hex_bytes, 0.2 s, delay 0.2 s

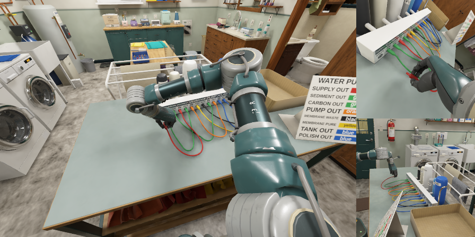R -61 448 429, -7 100 5, 89 4 45, 8, tips 15 36 123, 23 60 125, 6 59 125, -10 43 56, -22 42 51. Base. Head -36 43. Camera 1381, 0 68 73, 100 0 0

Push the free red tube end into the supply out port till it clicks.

7FE7FB7FE800800800FFF800800800800800800800800800800800800800800800800800800800800
